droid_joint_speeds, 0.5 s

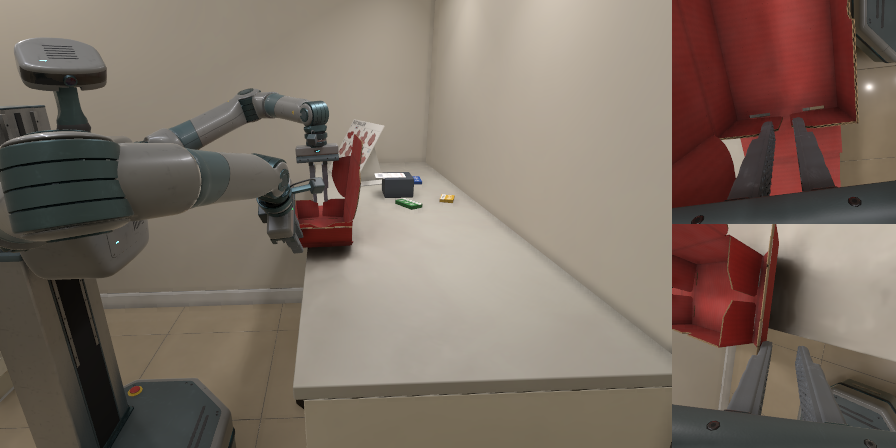R joints 114 47 -112 121 -69 38 66, 545 -66 927, 14 64 -76, 2 -77 -64, 28. L joints 119 47 -112 103 -72 84 -36, 595 283 934, 4 0 -100, -100 -4 -4, 22. Torso joints 549. Base. Camera 623 -914 1274, 2 94 -34, 100 -2 -2

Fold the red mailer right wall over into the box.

[-0.04, -0.36, 0.20, -0.30, 0.28, 0.16, -0.03, 0.44, 0.00, 0.00, 0.00, 0.00, 0.00, 0.00, 0.00, 0.82, 0.000, 0.000, 0.000, 0.000]
